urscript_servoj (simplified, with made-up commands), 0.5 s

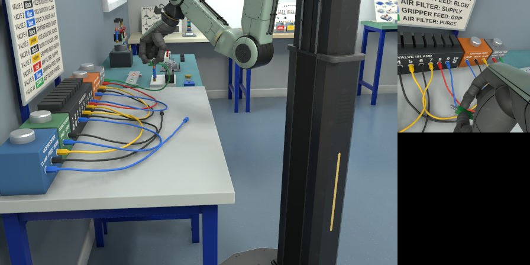R joints 62 1 122 11 -94 6, 349 -356 1054, 11 22 -97, 50 -85 -14, 0, tips 22 40 129, 25 66 132, 8 53 78, -14 51 69. Torso joints 828. Base. Camera 667 1139 1357, -29 -89 -35, -95 32 -1
servoj([1.0827, 0.0197, 2.1251, 0.1881, -1.6331, 0.1027])
rq_move(255)
set_thumb([0.022, 0.040, 0.129])
set_index([0.025, 0.066, 0.132])
set_middle([0.008, 0.053, 0.078])
set_ring([-0.014, 0.051, 0.069])
set_torso([0.828])
set_base([0.000, 0.000, 0.0000])

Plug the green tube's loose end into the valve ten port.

servoj([0.9770, 0.2647, 1.8039, -0.0687, -1.5802, 0.4884])
set_thumb([0.026, 0.060, 0.118])
set_index([0.030, 0.046, 0.117])
